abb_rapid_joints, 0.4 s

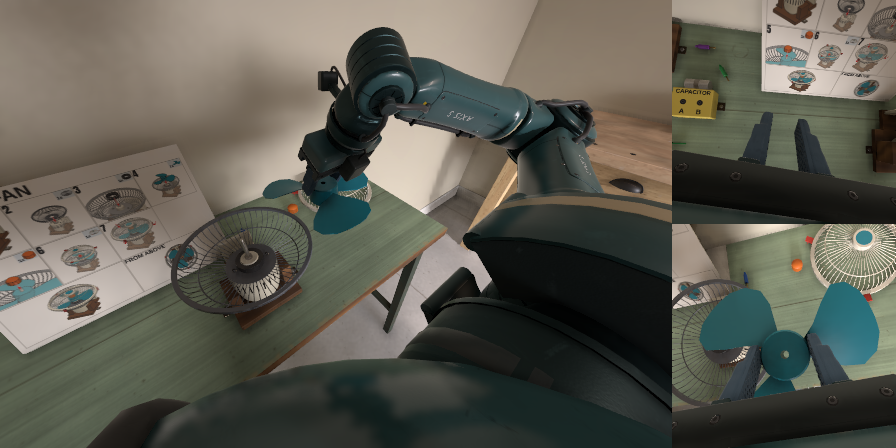R joints 92 72 -66 138 -98 94 63, 388 -253 275, 52 1 -85, 3 -100 1, 53. L joints 77 69 -56 119 -105 86 38, 484 296 267, 54 -8 -84, -14 -99 0, 27. Torso joints 372. Base. Head -38 43. Camera 94 -51 504, 57 -45 -69, -62 -78 0
T_ROB_R: MoveAbsJ [92.1,71.6,-65.5,138.5,-98.3,93.9,62.8], vmax, fine, tool0;
T_ROB_R: g_MoveTo 52.8;
T_ROB_L: MoveAbsJ [76.8,68.7,-55.6,118.8,-104.8,86.0,38.4], vmax, fine, tool0;
T_ROB_L: g_MoveTo 26.7;
Set_torso [371.7];
Set_base [0.0,0.0,0.0];
Set_head [-38.5,43.4];

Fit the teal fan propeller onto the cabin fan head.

T_ROB_R: MoveAbsJ [96.2,47.2,-71.0,136.4,-102.1,103.3,86.1], vmax, fine, tool0;
T_ROB_R: g_MoveTo 39.4;
T_ROB_L: MoveAbsJ [76.2,69.1,-55.8,119.1,-105.1,85.3,38.4], vmax, fine, tool0;
Set_torso [375.8];
Set_base [-0.2,-0.1,0.0];
Set_head [-38.3,43.3];
